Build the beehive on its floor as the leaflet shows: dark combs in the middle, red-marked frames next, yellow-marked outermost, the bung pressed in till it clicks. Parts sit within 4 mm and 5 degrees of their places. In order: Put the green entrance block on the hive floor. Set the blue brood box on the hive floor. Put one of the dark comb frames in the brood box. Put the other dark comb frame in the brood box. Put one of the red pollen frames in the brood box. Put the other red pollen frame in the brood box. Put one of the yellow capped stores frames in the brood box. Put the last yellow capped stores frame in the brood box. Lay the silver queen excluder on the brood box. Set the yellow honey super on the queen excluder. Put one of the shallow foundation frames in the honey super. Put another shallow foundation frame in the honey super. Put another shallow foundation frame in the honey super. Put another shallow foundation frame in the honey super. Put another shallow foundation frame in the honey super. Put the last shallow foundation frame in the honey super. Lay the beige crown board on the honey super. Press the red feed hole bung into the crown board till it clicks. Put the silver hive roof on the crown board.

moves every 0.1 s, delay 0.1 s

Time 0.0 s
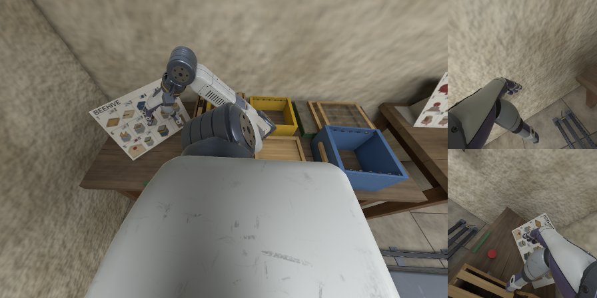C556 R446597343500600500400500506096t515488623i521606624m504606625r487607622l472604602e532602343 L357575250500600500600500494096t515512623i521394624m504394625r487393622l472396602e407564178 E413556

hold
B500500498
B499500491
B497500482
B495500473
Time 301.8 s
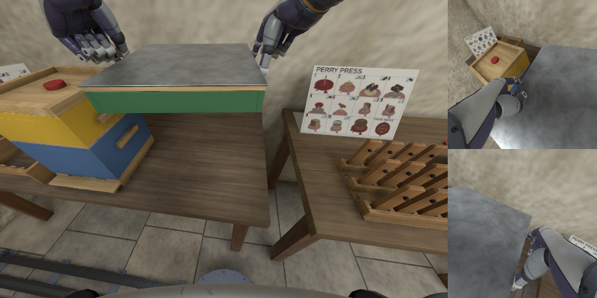C546 R517527339471595511502490599072t513489623i516607623m506543574r490540566l478539560e606501277 L452525328527596507579482442000t533422594i530390621m505460564r490463559l478462554e391491262 E500546

Li502532505 B504525496
Ri506501500 L506499499 B504534494
Ri506500500 B505542493
R489496496t526503500i506499501 B506548492
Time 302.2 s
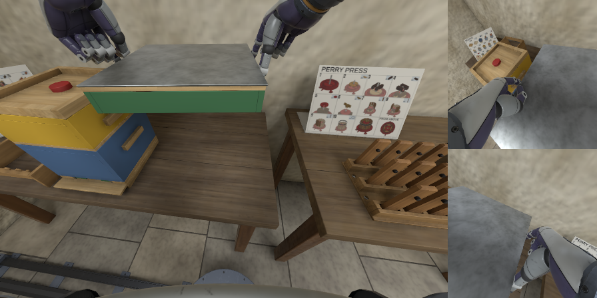C546 R517528339470595510502490599072t513488623i515606623m506543574r490540566l478539560e606501277 L452525328527596507579482442000t533422594i529390621m505460564r490463559l478462554e391491262 E500546

Rt525503499i506498501 Li503531506 B506554492
Rt524503500i506496502 B506559491
Ri506496502 B506564489
Rt523505500i506496501 B506567489
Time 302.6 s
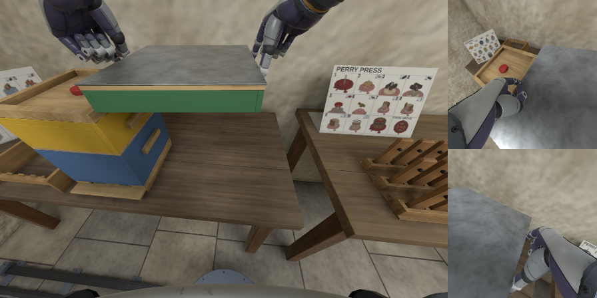C546 R517528339470595510502490599072t515486622i515603624m506543574r490540566l478539560e606501277 L452524328527596507579482442000t533422594i529389621m505460564r490463559l478462554e391491262 E500546

Rt523506501i506496502 B506569489
Rt523507501i506496502 Li503532505 B506570489
Rt523508501i506495502 B505571488
Rt524509501 B504570488
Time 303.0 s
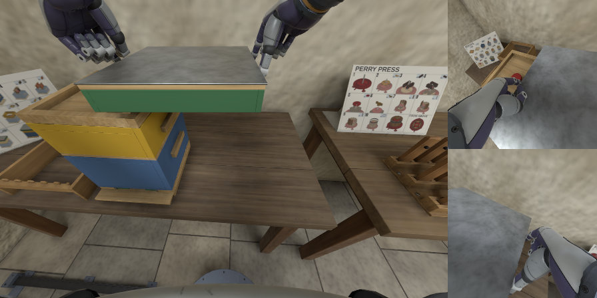C546 R517527339471595511502489599073t514485622i515602625m506543574r490540566l478539560e607501277 L452525328528596507579482441000t533422594i529389621m505460564r490463559l478462554e392491262 E500546

B503568489
Rt524510501i507496501 B503564490
Rt524511502 B503560490
Rt526512502 B501555491
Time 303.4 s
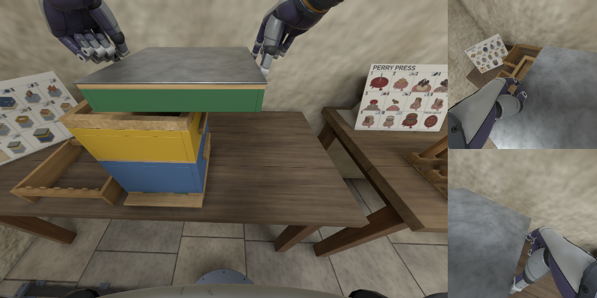C546 R517527339471595511502489599073t515484622i515600625m506543574r490540566l478539560e604501277 L452525328528596507579482442000t533422594i528390621m505460564r490463559l478462554e389491263 E500546

Ri507495502 Li504531505 B500550492
Rt524512502i507494502 B501543493
R494496497i507493502 B501537494
Rt523512502i507493502 B500528495
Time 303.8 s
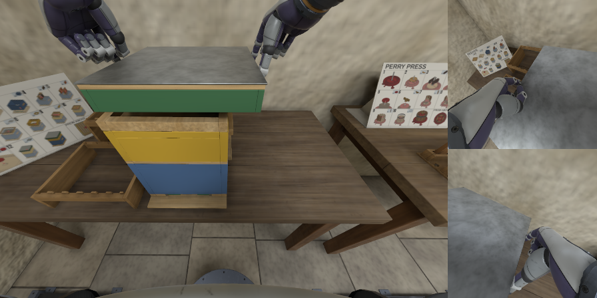C546 R517527339471595511502489599071t515486622i515601625m506543574r490540566l478539560e605501277 L452525328528596507579482442000t533422594i528390621m505460564r490463559l478462554e390491263 E500546

Ri507492502 B500520497
Rt523512502 B500511498
Ri506492502
hold
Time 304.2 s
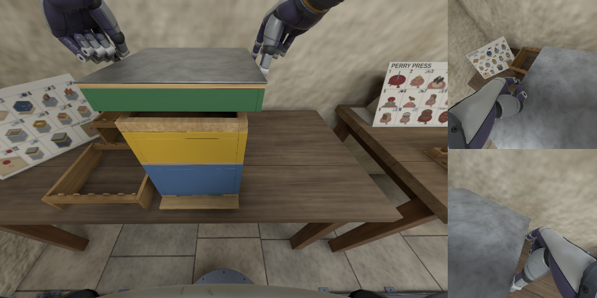C546 R517528339471595511502489599069t515487623i515599625m506543574r490540566l478539560e607501276 L452525328528596507579482442000t533422594i528390621m505460564r490463559l478462554e392491262 E500546

Rt523513502 Li505531505
hold
hold
Rt524512502
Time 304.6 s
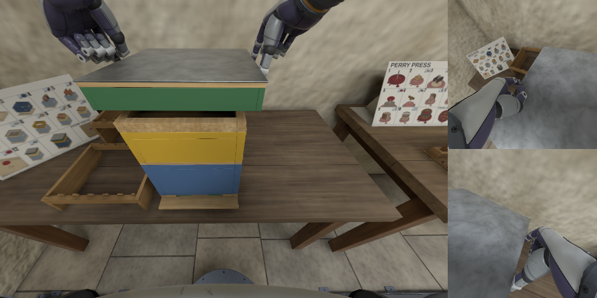C546 R517528339471595511502489599067t515488623i516596626m506543574r490540566l478539560e607501277 L452525328527596507579482442000t533422594i529390621m505460564r490463559l478462554e391491262 E500546

hold
hold
Rt524510501
hold
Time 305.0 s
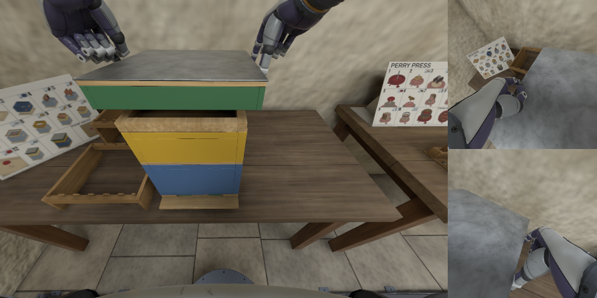C546 R517527339471595511502489599064t514490624i516595626m506543574r490540566l478539560e607501277 L452525328527596507579482442000t533422594i528390621m505460564r490463559l478462554e392491262 E500546

Rt524509501
Rt525508501
Li505532504
Ri506497501
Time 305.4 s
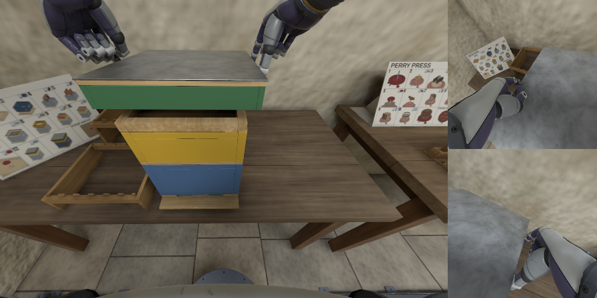C546 R517527339471595511501489599065t515489623i516594626m506543574r490540566l478539560e607501277 L452525328527596507579482442000t533422594i528390621m505460564r490463559l478462554e392491262 E500546

Rt522508501
R491498497t521508501 L509500497502506499500i505532505
R490502496504501501500t520508501i506498501 L508506496504506499500
R489506494506501500500t520507501 L507511495506507499500
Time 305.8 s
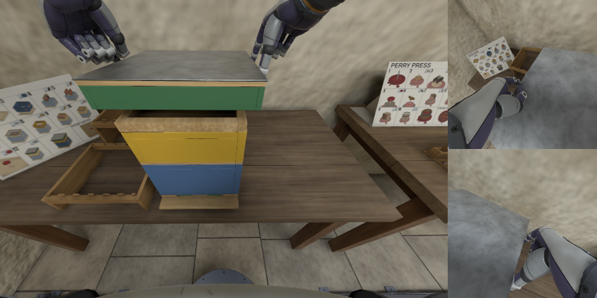C546 R517528339471595511502489599065t515489623i516594626m506543574r490540566l478539560e607501277 L451525327528596508579482442000t533422594i529390621m505460564r490463559l478462554e391491262 E500546

R488507492507501500500 L506512495507507499500
R489504493506500501500 L507509496506507499500e490510501
R490501495t520506501i506498501 L508504497
R491498497502500501500
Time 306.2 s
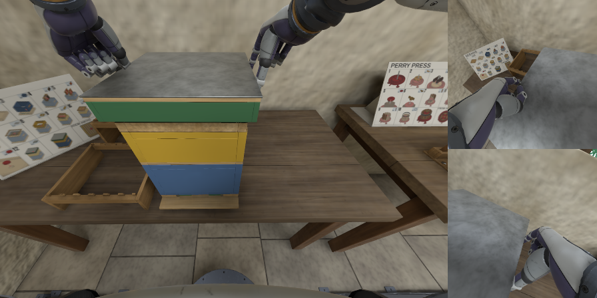C546 R516531338472594518502482598065t514489623i516595626m506543574r490540566l478539560e608501276 L451530327528595514578486440000t533422594i529390621m505460564r490463559l478462554e387495261 E500546

hold
Ri506498501 Li505533505
Rt520505501i506499501
Rt520505500 Li505532506
Ri506500500
Rt519505500
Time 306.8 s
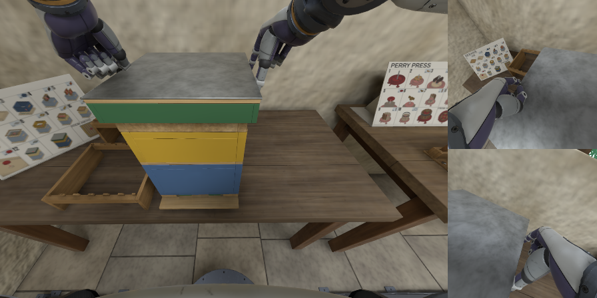C546 R516531338472594519503482598065t514489623i515595626m506543574r490540566l478539560e608501276 L450530327528595514578486440000t533422594i529389621m505460564r490463559l478462554e387495262 E500546

R492497497i507501500
Rt520504500
R492499498t521502500 L509500498502506500500i505532505
R492503499502499502500t521500499 L510504498
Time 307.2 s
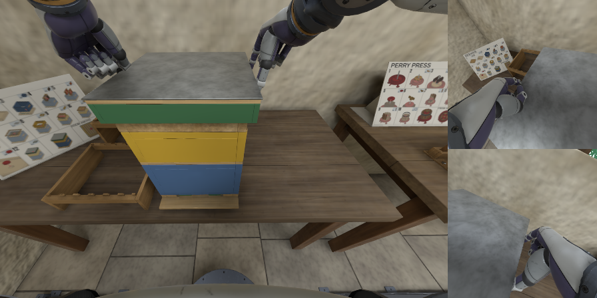C546 R516531338472594518503482598065t513490623i515597626m506543574r490540566l478539560e608501276 L450530327528595514578486440000t533422594i529390621m505460564r490463559l478462554e387495261 E500546

R492507499t522500499 L510508498502505500500
R492510498t522501499 L510512498
R492514497t523501499 L509515499
R492517497 L509518499
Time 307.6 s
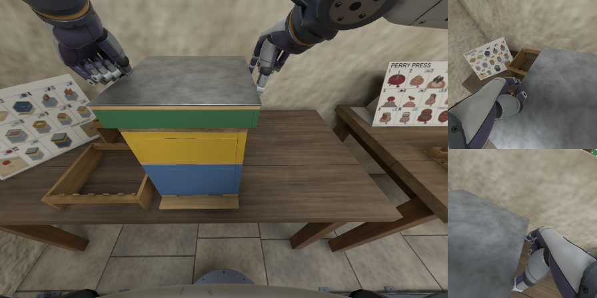C546 R516535338472594519502481598066t513489623i515596626m506543574r490540566l478539560e608503277 L451534327528595516579487440000t533422594i529390621m505460564r490463559l478462554e386496262 E500546

R491515498t523501499e496500504 L509517498
R492511498t524501499 L509514498
R492505497t525502499 L509507498
Li504532504
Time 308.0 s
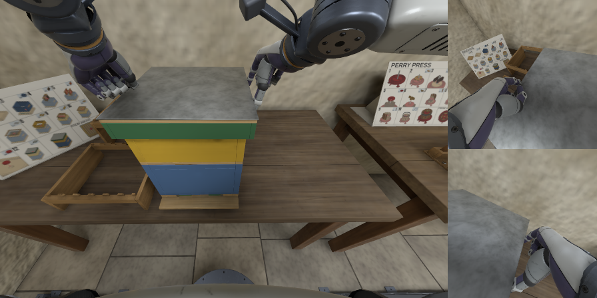C546 R516542338472594519502481598066t514488622i515595626m506543574r490540566l478539560e609504278 L451541327528595516579487440000t533422594i529390621m505460564r490463559l478462554e385499263 E500546

Rt524502499
Rt523502499i508501500
hold
Rt522503499
Rt521503500
Rt520503500
Rt519503500i507501501 Li504532505
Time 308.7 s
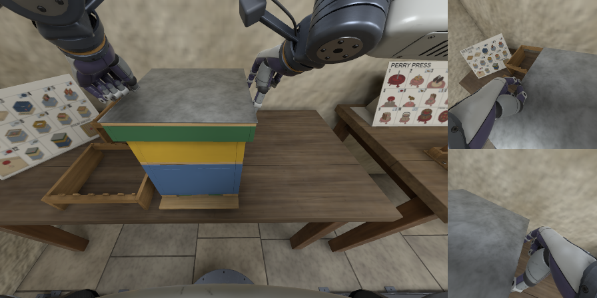C546 R516543338472594519502480598066t514488622i516595626m506543574r490540566l478539560e609505278 L451542327528595516579487440000t533422594i529390621m505460564r490463559l478462554e384499264 E500546

Rt518502500
R491497498t518502500i507500501 L509499499
R492499498t517502500 L509500499
R493500498t516502500 L507502499
R495501498t515502500i507500500 L502502500501505500500i505531505
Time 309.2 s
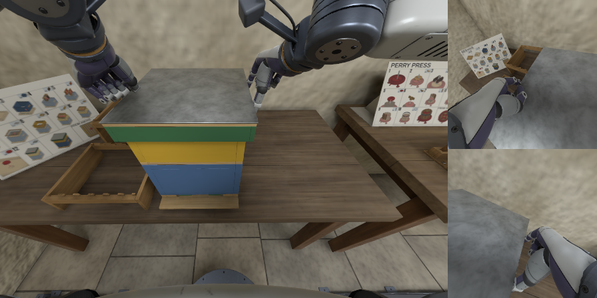C546 R516543338471594520503480598066t512489623i516596626m506543574r490540566l478539560e609505278 L451542327528595516579487440000t533422594i529390621m505460564r490463559l478462554e385499264 E500546

R497503499500499500500i507500500 L498503502500504500500
R499504500 L495504503500503500500
R500505500t512501500 L493505504499502499500
R501505500t509501500 L491506504499501499500i500520503e493505496
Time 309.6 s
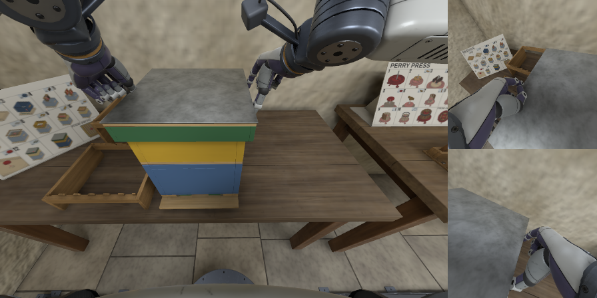C546 R517544339471594519502481598065t517490623i519597626m506543574r490540566l478539560e610506278 L447543328527595517580488441000t533422594i534402624m505460564r490463559l478462554e383500264 E500546

R504504500t507501500i502498501 L489505503i496521502
R510501499t505501500i500498501 L486500500499502500500i498508501
R517492496t502501500i498499500 L482491496i498504500
R521478491t496499500i495507498 L479478491i498485498
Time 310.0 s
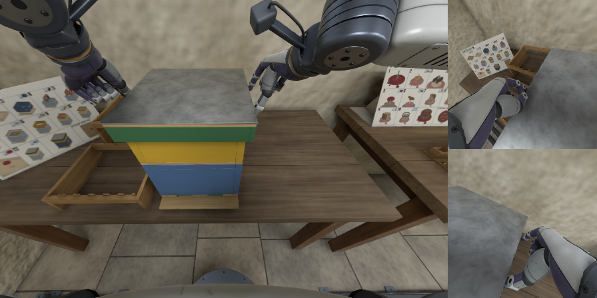C546 R519545338471594519502481598064t523491623i522596627m506543574r490540566l478539560e612508277 L443544328528595516579487441000t533424596i533415626m505460564r490463559l478462554e379503261 E500546

R523467487t493497500i495509497e514499477 L478468487i497480496
R524463486t495497500i496508498e513498476 L478463486i497481496e490507487
R521466487t496498500 L479466487i497488497e493507492
R516475491 L484475491
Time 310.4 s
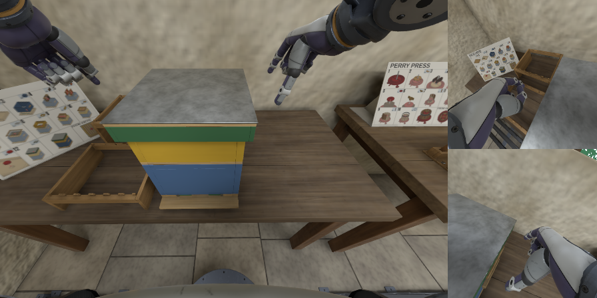C546 R530532333471594520502480598071t517488623i516605624m506543574r490540566l478539560e619508269 L433530323528595516579487440000t533422594i530394623m505460564r490463559l478462554e375507255 E500546

R510485495 L490485495
R505493498 L496493498
hold
L500500500
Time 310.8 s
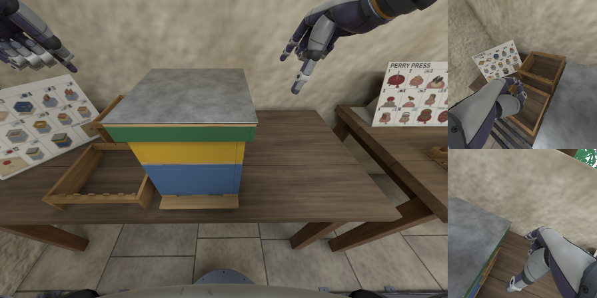C546 R534526331471594519502480598072t515488623i515605624m506543574r490540566l478539560e621508264 L429525321528595516579487440000t533422594i528390622m505460564r490463559l478462554e373508253 E500546

hold
hold
hold
hold
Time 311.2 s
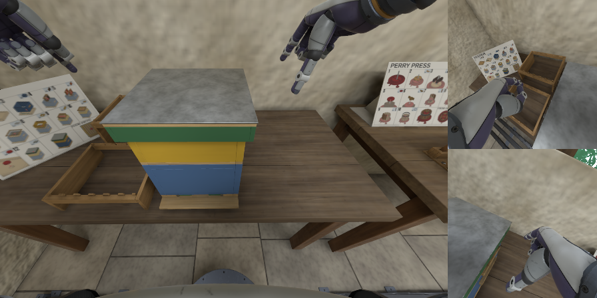C546 R534526331471594519502480598072t515488623i515605624m506543574r490540566l478539560e621508264 L429525321528595516579487440000t533422594i528390622m505460564r490463559l478462554e373508253 E500546

hold
hold
hold
hold
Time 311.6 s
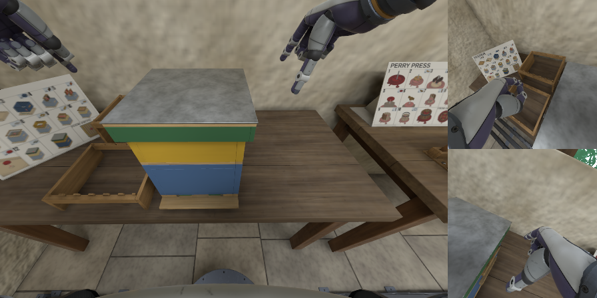C546 R533526331471594519502480598072t515488623i515605624m506543574r490540566l478539560e621508264 L429525321528595516579487440000t533422594i528390622m505460564r490463559l478462554e373508253 E500546

done
